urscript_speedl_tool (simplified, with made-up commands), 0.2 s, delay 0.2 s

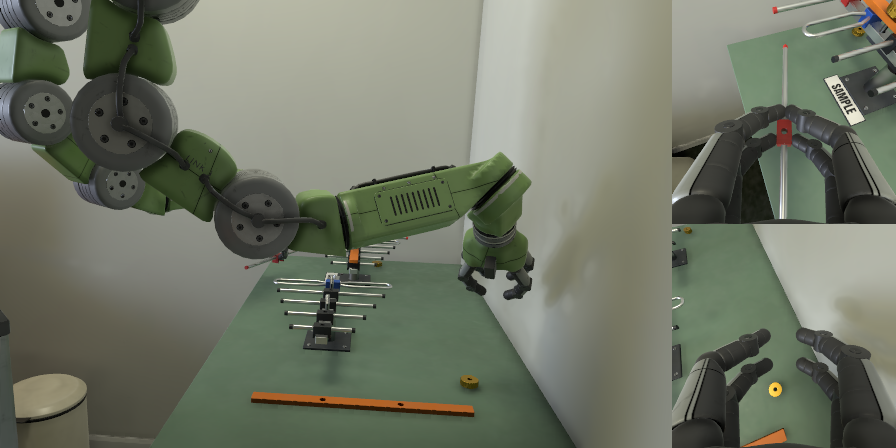R 277 268 863, 28 70 65, 92 0 -39, 26, tips 18 -21 147, 18 21 147, -18 21 146, -18 -21 147. L -138 358 1372, 29 72 63, 91 0 -42, 0, tips 18 7 146, 18 -6 146, -18 -15 147, -18 16 147. Base. Camera 444, 1 20 98, 100 -4 0

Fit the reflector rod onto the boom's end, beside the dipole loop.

right: speedl(in_tool([0.000, 0.000, 0.000, 0.00, 0.00, 0.00]), a=5)
right: rq_move(203)
right: set_thumb([0.000, 0.000, 0.000])
right: set_index([0.000, 0.000, 0.000])
right: set_middle([0.000, 0.000, 0.000])
right: set_ring([0.000, 0.000, 0.000])
left: speedl(in_tool([-0.006, 0.044, -0.113, -0.27, 0.00, 0.27]), a=5)
left: rq_move(255)
left: set_thumb([0.000, 0.000, 0.000])
left: set_index([0.000, 0.000, 0.000])
left: set_middle([0.000, 0.000, 0.000])
left: set_ring([0.000, 0.000, 0.000])
set_base([0.000, 0.000, 0.00])
